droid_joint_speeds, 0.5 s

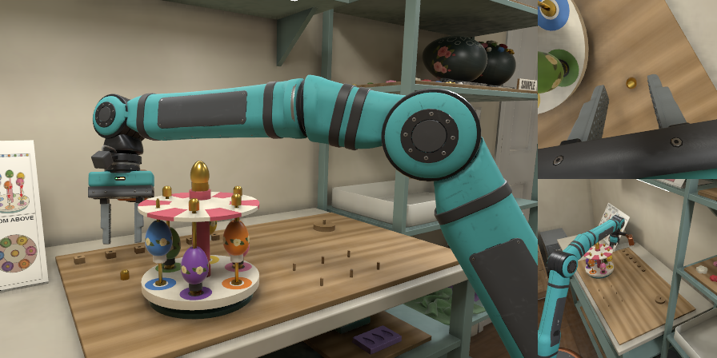R joints -55 25 68 13 96 57, 489 691 96, -28 1 -96, 3 100 0, 44. Base. Camera -261 583 318, 96 -22 -16, -22 -98 1

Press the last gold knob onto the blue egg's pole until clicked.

[0.00, 0.00, 0.01, 0.00, -0.01, -0.01, 0.60, 0.000, 0.000, 0.000]
